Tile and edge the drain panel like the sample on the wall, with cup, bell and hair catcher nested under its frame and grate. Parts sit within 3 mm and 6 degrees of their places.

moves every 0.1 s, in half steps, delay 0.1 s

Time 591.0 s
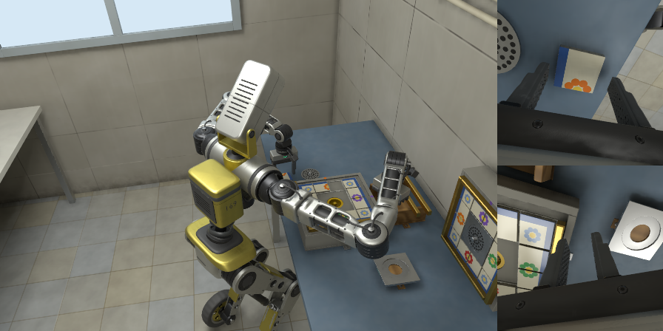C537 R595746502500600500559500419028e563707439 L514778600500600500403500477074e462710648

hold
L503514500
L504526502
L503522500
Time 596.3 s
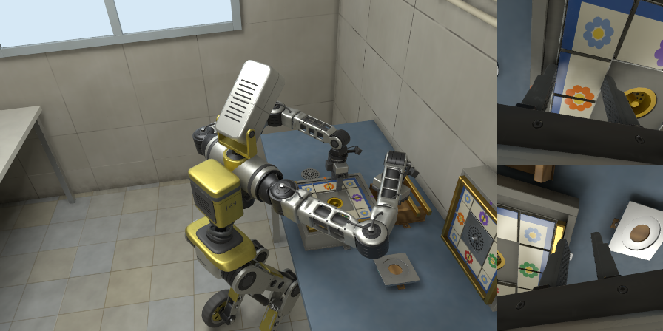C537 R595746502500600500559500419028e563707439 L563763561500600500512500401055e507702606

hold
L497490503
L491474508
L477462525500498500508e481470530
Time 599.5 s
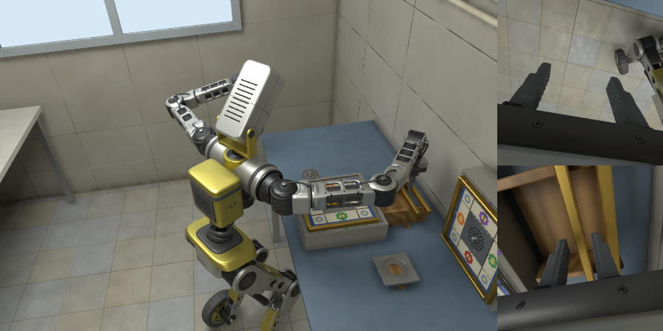C537 R626757546500600500599500512028e583707488 L471746658500600500512500401070e403706641

L500500500
hold
R500504500
R498510501
R498522501
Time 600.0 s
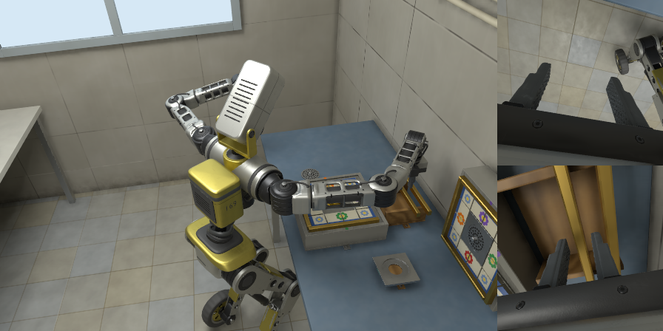C537 R626758546500600500599500512028e583707487 L471746658500600500512500401070e403706641

R500528500
R500522500
R500508500500500500472
hold
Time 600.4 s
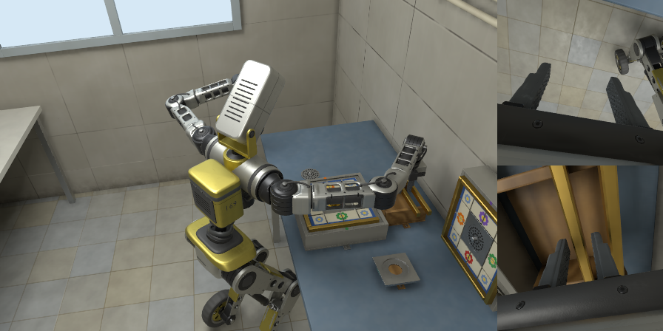C537 R625763546500600500599500512028e583709487 L471746658500600500512500401070e403706641

hold
hold
R496480498
R487464498
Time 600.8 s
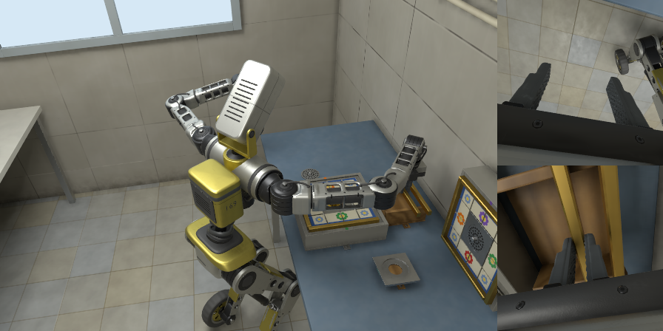C537 R625762546500600500599500512013e583709487 L471746658500600500512500401070e403706641

R459458493
R427464487e496482450
R405474482
R398484480
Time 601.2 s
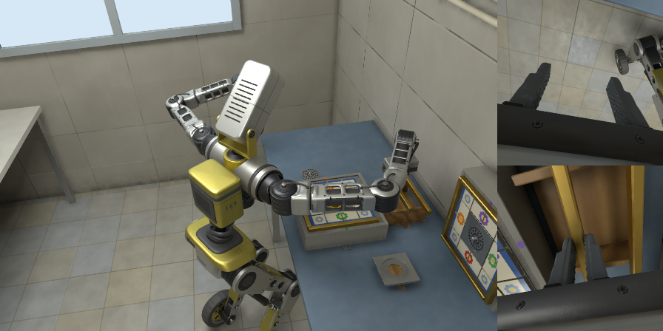C537 R611754543501600500599499512013e582706477 L471746658500600500512500401070e403707641

R402492482
R415496484
R437502489
R461506492
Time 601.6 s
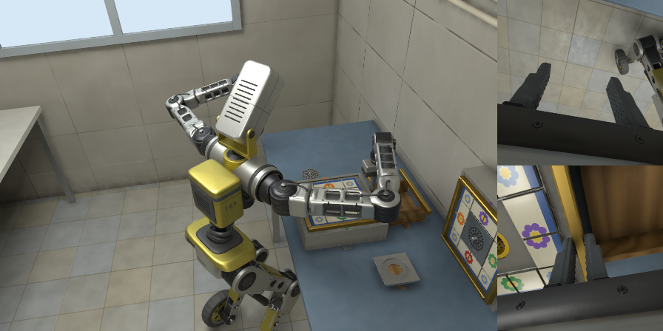C537 R594753540501600500599499512013e580706470 L471746658500600500512500401070e403707641

R482506497
hold
hold
R500500500
R500502500
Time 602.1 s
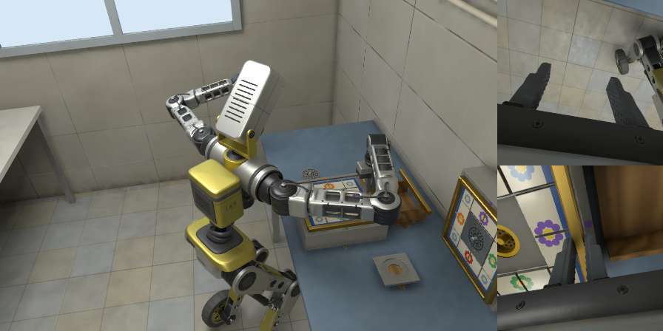C537 R591754540500600500599500512013e580707469 L471746658500600500512500401070e403707641

R498508501
R497518500
R497524500
R500524500
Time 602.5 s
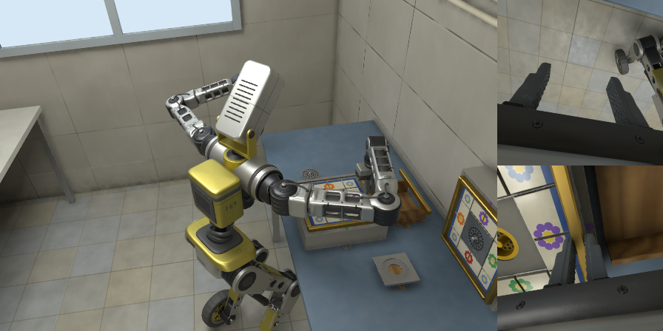C537 R590757540500600500599500512013e580708468 L471746658500600500512500401070e403707641

R502520499
R500514500
R500508500
R500506500
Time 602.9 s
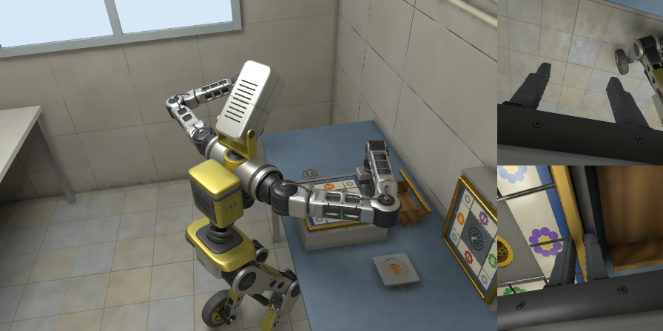C537 R590761540500600500599500512013e580709468 L471746658500600500512500401070e403707641

hold
hold
hold
R500500500500500500510
R500500500500500500508e499490498
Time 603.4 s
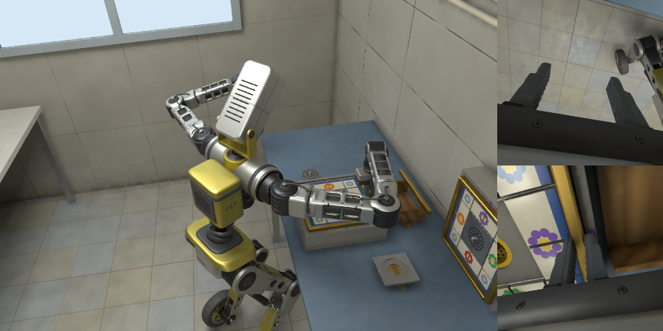C537 R590761540500600500599500512013e580709468 L471746658500600500512500401070e403707641

Re500492500
hold
R500492500
R503474500
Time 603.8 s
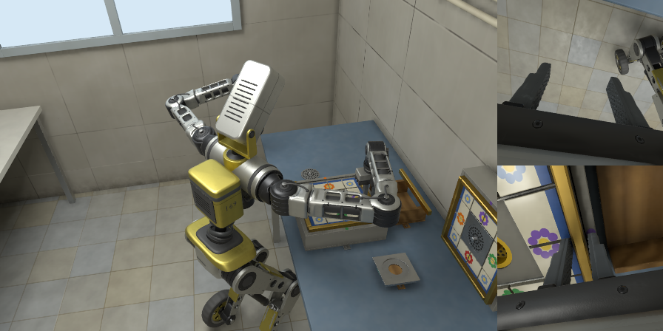C537 R590761540500600500599500512021e580708468 L471746658500600500512500401070e403707641

R522466504
R552474511
R578484514500500500507
R597490516
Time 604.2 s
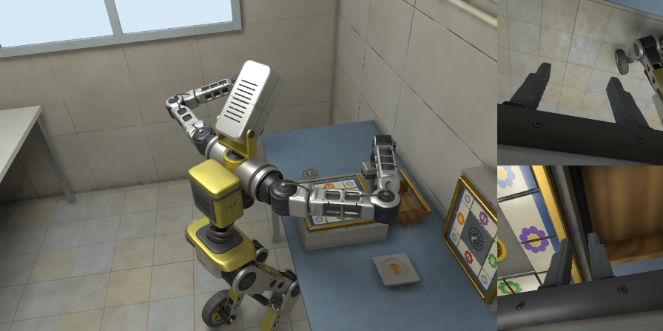C537 R601755541500600500599500512028e581707472 L471746658500600500512500401070e403707641

R605496517
R609502519
R604506518e506496574
R594508516e502492578
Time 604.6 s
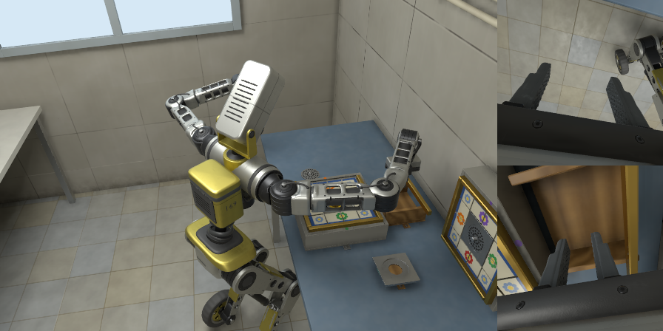C537 R621755545499600500599501512028e582707482 L471746658500600500512500401070e403707641

R574510512500498497500
R549512508
R527512503
hold
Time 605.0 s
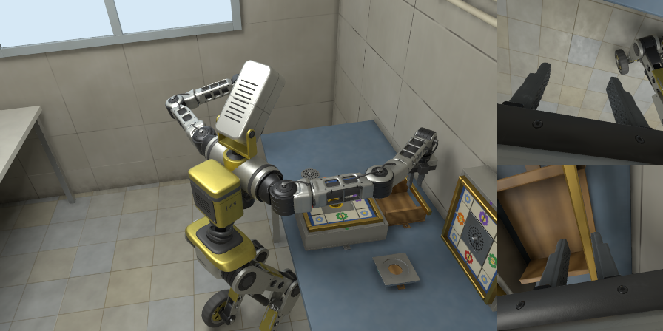C537 R635757547499600500599501512028e582706497 L471746658500600500512500401070e403707641

hold
R501500502
hold
hold
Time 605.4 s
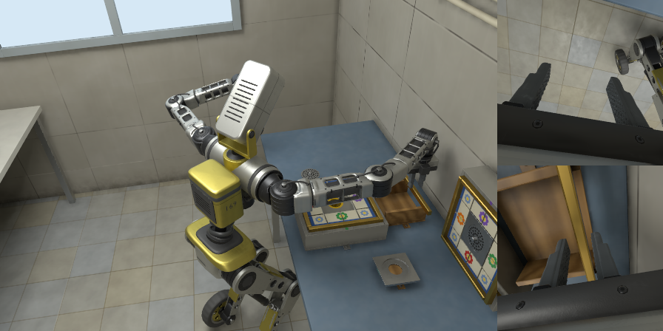C537 R636757547500600500599500513028e582706498 L471746658500600500512500401070e403707641

R500504500
R503512500
R503522500
R500528500
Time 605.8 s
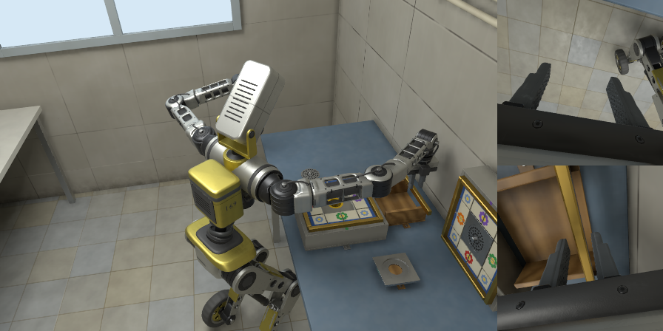C537 R636759547500600500599500512028e582707499 L471746658500600500512500401070e403707641

R500522500
R500510500500500500472
hold
R500498500
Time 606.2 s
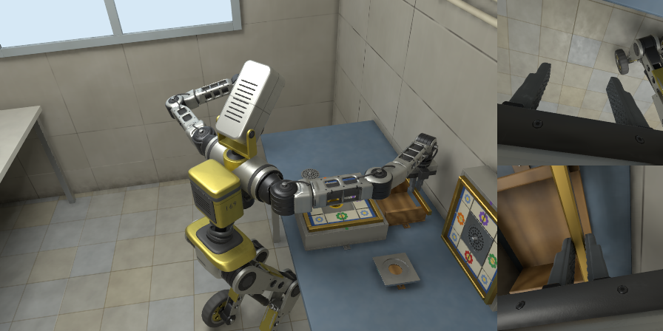C537 R636763547500600500599500513013e582709499 L471746658500600500512500401070e403707641

hold
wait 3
R496482501
R490466504500496500500
R470464508500486500500
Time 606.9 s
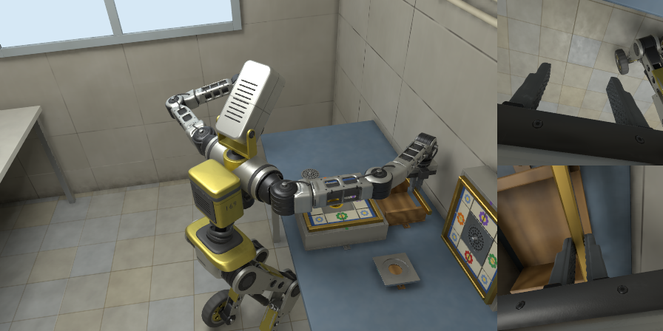C537 R636761547500600500599500513013e582708498 L471746658500600500512500401070e403707641

R448474514500472500500
R439482516500466500500
R438486517501464502500
R438490517501462502500e500492476
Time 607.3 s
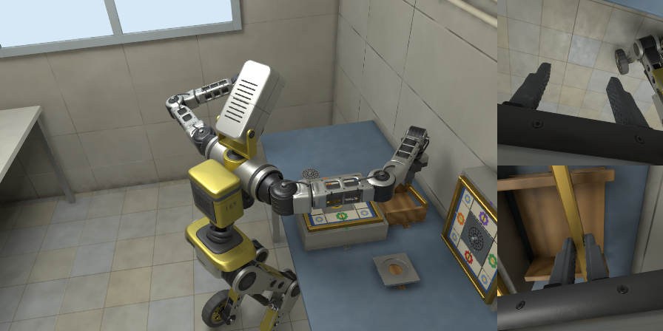C537 R624755550501600500594499533013e583706491 L471746658500600500512500401070e403707641

R438492517500462500500
R438492517498464501500
R436494518498464501500
R436494518500462500500
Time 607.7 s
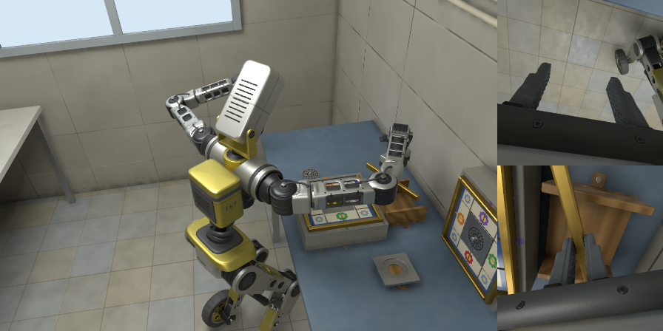C537 R611753554500600500581500558013e583705488 L471746658500600500512500401070e403707641

R436496518501462502500
R438496517501464502500
R438496517500464500500
R437498516500464500500
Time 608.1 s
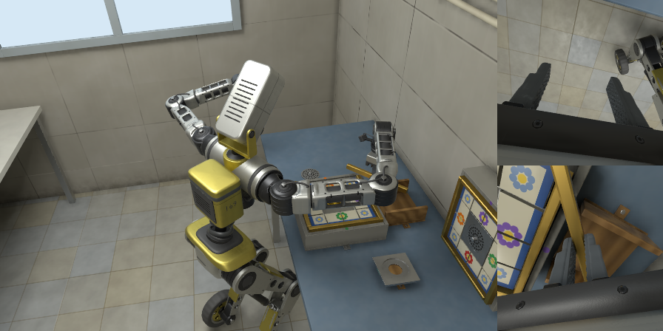C537 R597752558500600500562500579013e583706488 L471746658500600500512500401070e403707641

R435498517498462501500e499494508
R436498518498462501500e499492511
R438498520500464500500
R438498517501464502500
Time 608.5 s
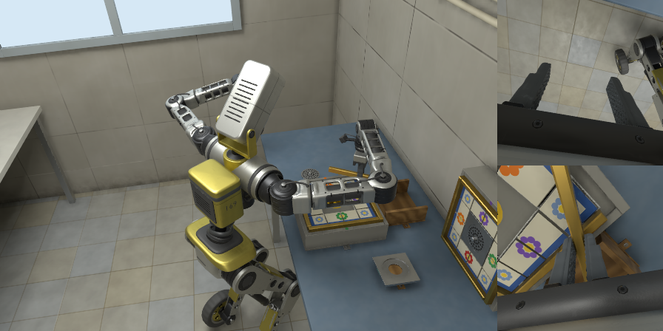C537 R585752561500600500540500592013e583705490 L471746658500600500512500401070e403707641

R438498517501464502500
R438500517500464500500
R436502518500462500500
R438504517500464500500
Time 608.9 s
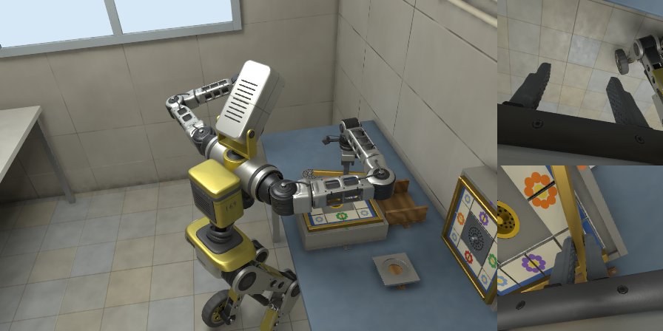C537 R571752565500600500513500599013e582705494 L471746658500600500512500401070e403707641

R441504517500468500500
R451506514500478500500
R467508508500490500500
R484506503
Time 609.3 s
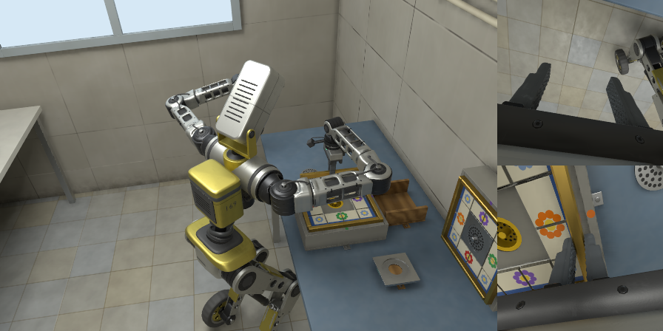C537 R558753569500600500490500599013e582705501 L471746658500600500512500401070e403707641

hold
hold
hold
R501508502500498500500e500498500
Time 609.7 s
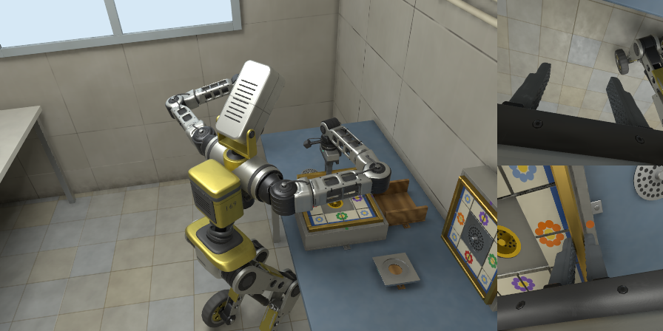C537 R556754570500600500489500599013e582706502 L471746658500600500512500401070e403707641

R500516503e500500500
R500522503
R500524500
R500520500
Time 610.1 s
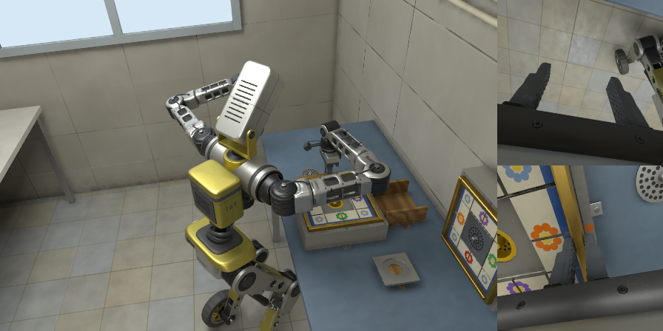C537 R556758570500600500488500599013e581706502 L471746658500600500512500401070e403707641

R500514500
R500510500
R500506500
R500504500
